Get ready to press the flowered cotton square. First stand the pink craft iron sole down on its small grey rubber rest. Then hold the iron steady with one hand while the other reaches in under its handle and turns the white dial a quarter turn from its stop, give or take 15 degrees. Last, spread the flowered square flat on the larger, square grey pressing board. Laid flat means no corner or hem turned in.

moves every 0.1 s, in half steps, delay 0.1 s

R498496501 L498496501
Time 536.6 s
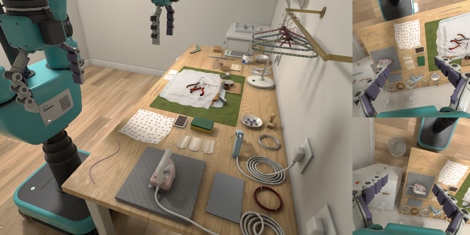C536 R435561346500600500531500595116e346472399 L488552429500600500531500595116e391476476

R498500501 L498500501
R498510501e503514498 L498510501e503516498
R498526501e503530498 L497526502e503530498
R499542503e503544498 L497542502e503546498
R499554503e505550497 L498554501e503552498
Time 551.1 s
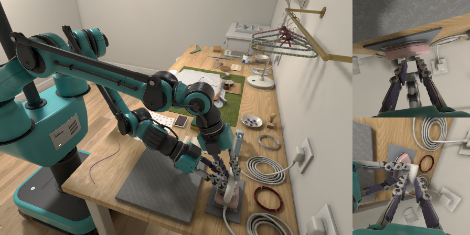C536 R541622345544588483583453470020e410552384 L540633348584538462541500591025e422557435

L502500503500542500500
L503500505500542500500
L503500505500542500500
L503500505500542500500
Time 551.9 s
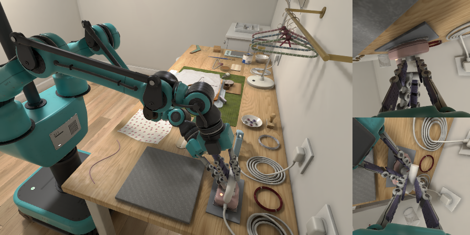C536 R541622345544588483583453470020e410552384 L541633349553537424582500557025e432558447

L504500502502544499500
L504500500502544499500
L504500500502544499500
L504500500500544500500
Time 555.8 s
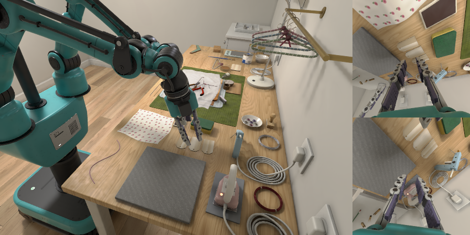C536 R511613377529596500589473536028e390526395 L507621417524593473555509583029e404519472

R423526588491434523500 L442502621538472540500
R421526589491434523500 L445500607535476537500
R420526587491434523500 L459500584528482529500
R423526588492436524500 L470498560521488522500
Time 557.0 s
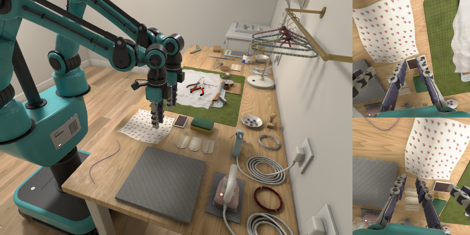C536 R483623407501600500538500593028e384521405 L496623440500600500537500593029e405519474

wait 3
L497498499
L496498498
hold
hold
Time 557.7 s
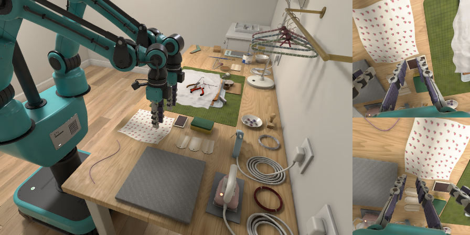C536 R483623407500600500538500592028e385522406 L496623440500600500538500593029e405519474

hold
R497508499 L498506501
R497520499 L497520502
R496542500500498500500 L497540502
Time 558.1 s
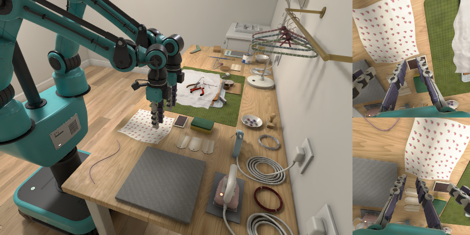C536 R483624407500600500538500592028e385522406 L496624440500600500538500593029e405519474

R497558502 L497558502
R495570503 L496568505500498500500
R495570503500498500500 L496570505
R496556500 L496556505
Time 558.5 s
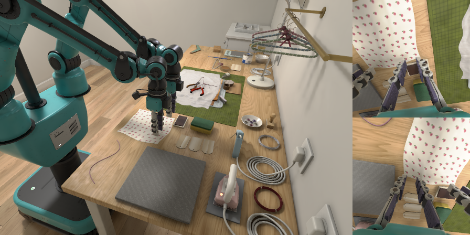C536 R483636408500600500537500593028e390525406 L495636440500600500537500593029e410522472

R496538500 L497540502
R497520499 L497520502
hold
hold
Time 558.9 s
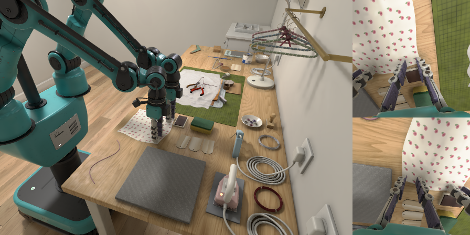C536 R483642408500600500536500593028e392527406 L495641441500600500537500593029e413524471

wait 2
R497500499 L497500499
R497502499 L499502498
R497504499 L499504498
R498504501 L499504498
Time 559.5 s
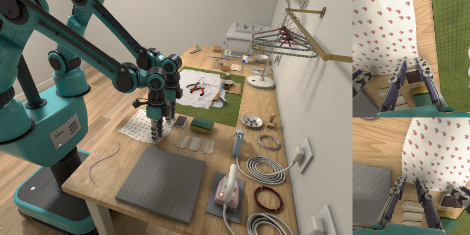C536 R483642408500600500536500593028e392527406 L495642441500600500537500593029e413524471

R498506501 L497506499
R498506501 L498506501
R497496499 L497496499
hold
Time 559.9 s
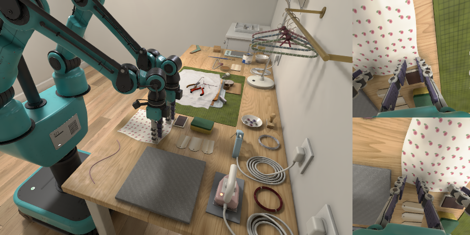C536 R482643408500600500537500593028e393528406 L495643441500600500537500593029e413525471

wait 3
R500498500
L498498501
hold
R498500501 L498500501502498499500
hold
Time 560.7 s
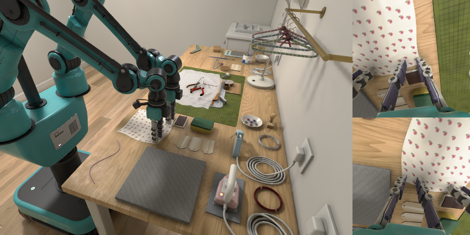C536 R483643408500600500537500593028e393528406 L495643441500600500536500593029e413525471

hold
L500500500
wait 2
R502500506 L496500493
R503500512500500500490 L495500489500500500490
R503500512500500500490 L495500489500500500490
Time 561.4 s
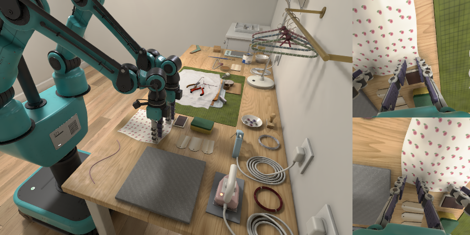C536 R483643409500600500537500593028e393528406 L495643440500600500536500593029e413525471

R502500506500500500490 L496500493500500500490
hold
R499500498500500500491 L498500497500500500491
R499500498500500500491 L499500498500500500491
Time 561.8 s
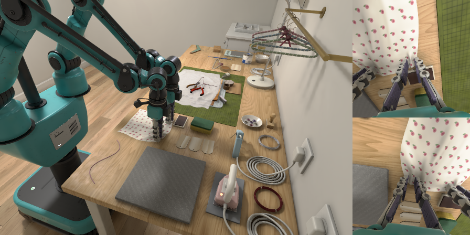C536 R483643410500600500537500593008e393528407 L495643439500600500536500593019e413525470

R497498499500500500495 L499500498500500500491
L497500499500500500494
L497498499
hold
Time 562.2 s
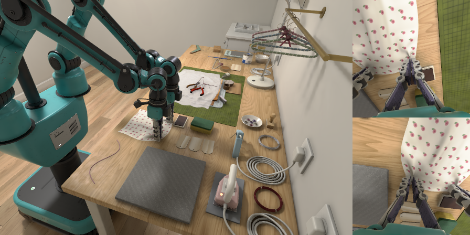C536 R483643410500600500537500593002e393528407 L494643439500600500536500593003e413525470

R499498498
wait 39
R497496499 L500496500
R499486498 L500486500
R502474499 L502474499
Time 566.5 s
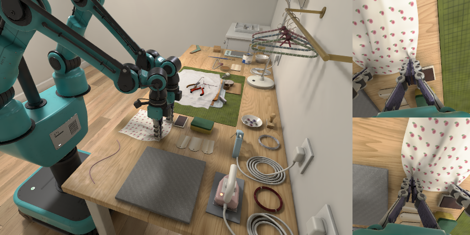C536 R483643410500600500537500593002e393528407 L495643439500600500536500593003e413525470

R502466499 L502466499
R502464499 L502464499
L500474500
R499486498
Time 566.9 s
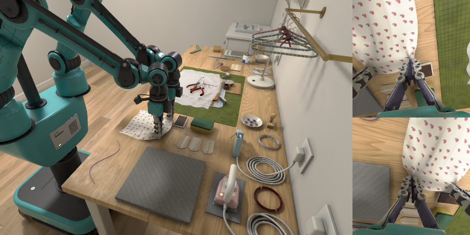C536 R484638409500600500537500593002e391527406 L495638439500600500536500593003e411523471

hold
hold
hold
R500490493 L500490493
R501484483499502498500 L503482482499502498500
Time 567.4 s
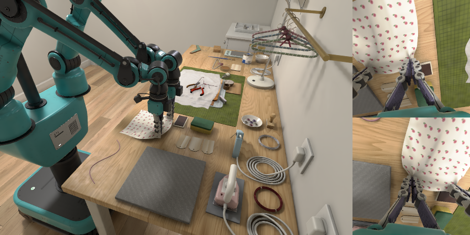C536 R484637409500600500537500593002e391526406 L495637439500600500536500593003e411523471

R502472466499504498500 L507472462501506497500
R503466448498508497500 L510466446501508497500
R502468430498508497500 L512470426500508496500
R504478414498508497500 L512478411498508497500
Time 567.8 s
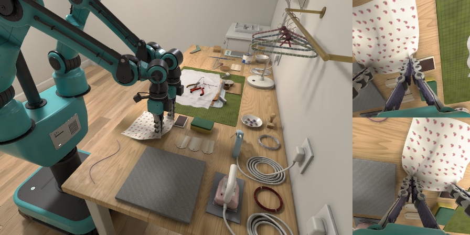C536 R485633403501600499539500592002e389525404 L497633432501600500539499592003e410523468

R504486402498508497500 L513488399497508495500
R504492395498508497500 L513494391497508495500
R505496392497508495500 L511496388497508495500
R503498391497508495500 L511496388497508495500
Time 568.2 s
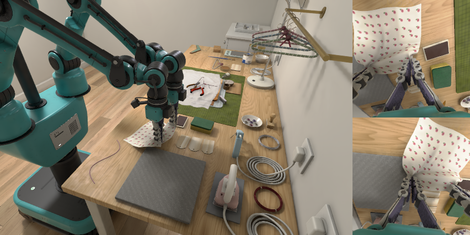C536 R486631386503600499544500590002e389525397 L499631414503600499543500590003e413528461

R505498392497508495500 L512498390497508495500
R505496392497508495500 L512498390497508495500
R505496392495508496500 L514498389497508495500
R503496394495508496500 L512498390497508495500
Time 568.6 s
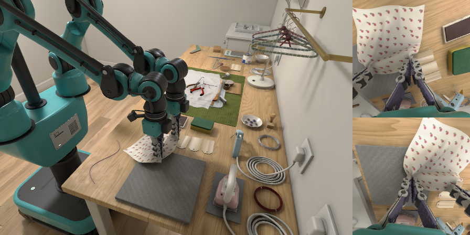C536 R487631367506600498548499588002e390527391 L502631395506600498548500588003e416535452

R504498395495506496500 L513500391497506495500
R509500399497506495500 L515502398497504495500
R521502410498500497500 L521504410498500497500
R532504425498496497500 L529506427498496497500
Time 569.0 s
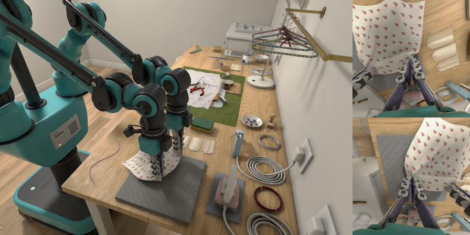C536 R489632349508600496551500586002e392530384 L505632376508600496550499586003e420545443

R543508441496490498500 L535510447498490497500
R547510455496488498500 L538512463498486497500
R548512471497486499500 L536512479496486498500
R546512482499486498500 L535514487497488499500
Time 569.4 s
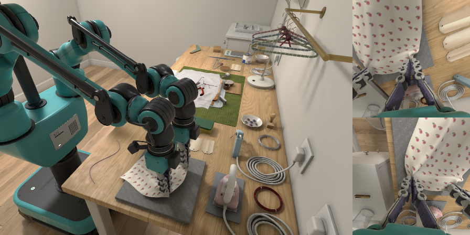C536 R496634338509600495546500589002e398538379 L511634366509600496545499589003e424557437

R541512493499488498500 L529514493499490498500
R532514498499492498500 L522516493499492498500
R522516505 L512516492
R514516507 L505516492
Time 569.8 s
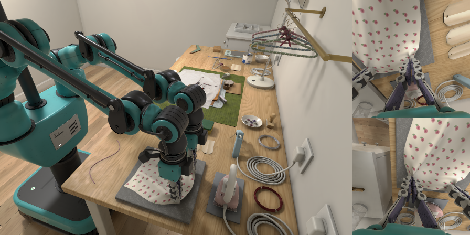C536 R503637336509599496540500592002e403544378 L516637364510599496540500592003e427566435

R507512507 L500512496
R503506505 L498508497
R499504503 L498504501
R498502501 L499504503
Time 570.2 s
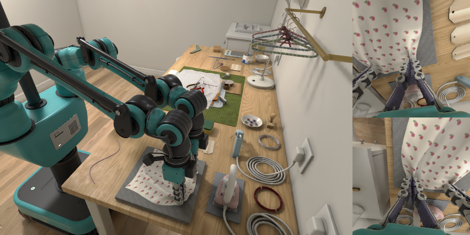C536 R505639337510599496540500592002e404545378 L516639363510599496540500592003e428568435

R496502498 L501502509
R495500492500500500522 L503500512500500500522
R494498490 L504498517
R491496487 L505498518
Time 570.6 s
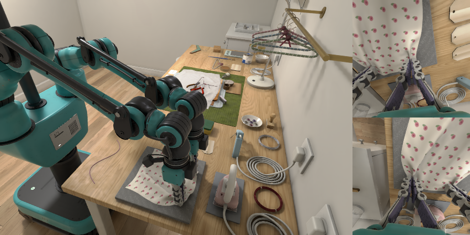C536 R504640336510599496540500592002e404545377 L516640364510599496540500592003e428567435

R492496484 L509496521
R494498480 L511498521
R495498477 L512498523
R493498478 L512498523
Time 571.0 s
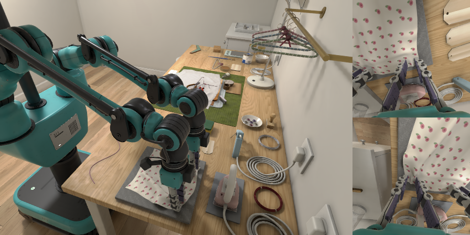C536 R503640333510599496540500592024e403546376 L518640367510599496540500592024e429565437

R495498484 L509498518
hold
hold
hold
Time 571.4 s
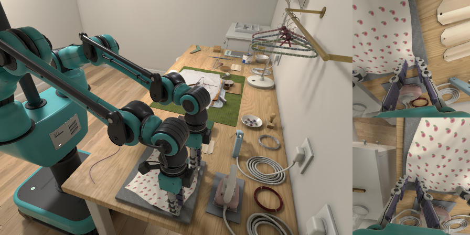C536 R503640331510599496540500592024e403546375 L519640369510599496540500592025e429565438

R497488499 L500490504
R497478499 L500480504
R493460500 L495462508
R487444499500500500540 L491444515500500500540
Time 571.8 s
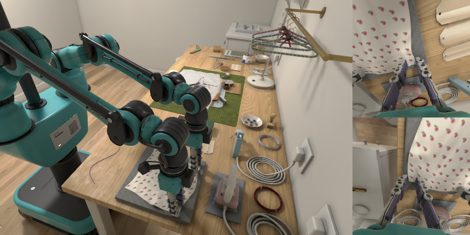C536 R503638330509599496540500592024e402545375 L520638369510599496540500592025e429564438

R469432489500500500540 L481432536500500500540
R453426478500500500540 L472426556500500500540
R431426466499500498530 L459428584500500500540
R414430458 L449430602500500500525
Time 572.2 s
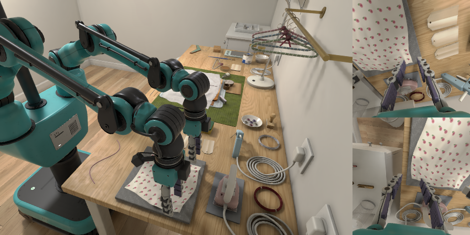C536 R497627327509599496540500592064e396537375 L516627376510599496540500592058e424548444

R403432453 L443432615
R399436451 L442434621
R406440454 L445440611
R417448460 L452448600
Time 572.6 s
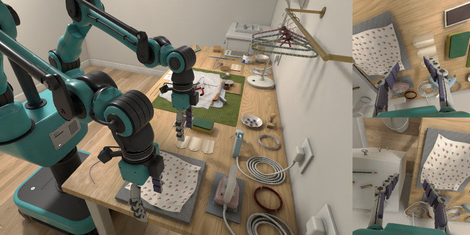C536 R481616319511599496540500592070e383527375 L507616395510599496540500592070e411528458

R438460471 L465462575
R458472479 L477474553
R476484489 L487484528
hold
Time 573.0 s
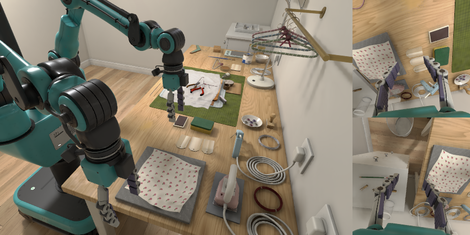C536 R470610313510599496540500592070e378523376 L501610407510599496540500592070e405522464

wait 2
L499498503
hold
R499496503 L500498504
R500496504 L500498507
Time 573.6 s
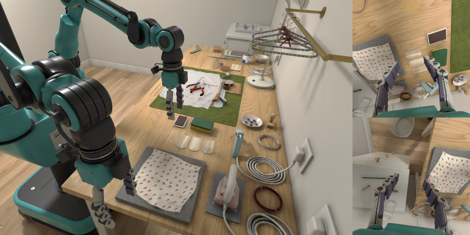C536 R470609313510599496540500592070e377523376 L500610408510599496540499592070e405521464

hold
hold
hold
hold
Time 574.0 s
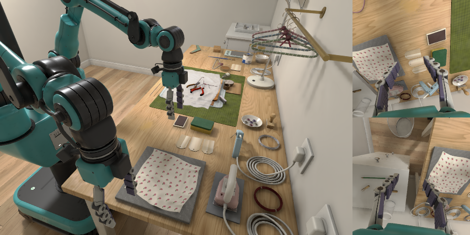C536 R470609313510599496540500592070e377523376 L500610409510599496540499592070e405521465

hold
hold
hold
hold
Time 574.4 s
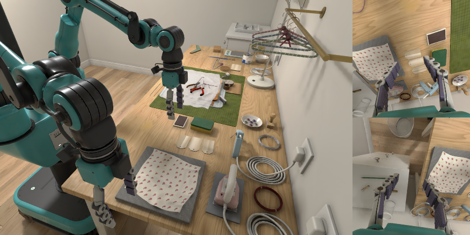C536 R470609313510599496540500592070e377523376 L500610409510599496540499592070e405521465

hold
hold
hold
hold
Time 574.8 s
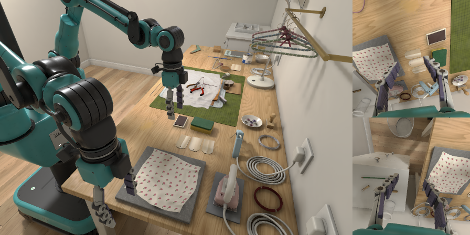C536 R470609313510599496540500592070e377523376 L500610409510599496540499592070e405521465

done
